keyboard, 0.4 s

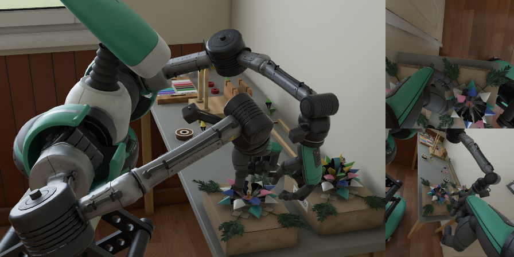R 96 520 888, -7 99 9, 36 -6 93, 13, tips 17 27 106, 17 66 108, 6 44 74, -10 40 66, -22 39 59. L 201 643 1079, -60 70 38, -58 -71 39, 20, tips 15 -29 124, 24 -64 125, 7 -65 125, -10 -41 66, -22 -39 59. Base. Camera 774, 0 42 91, 100 0 0

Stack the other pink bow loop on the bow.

L> d16 r26 w75 e10
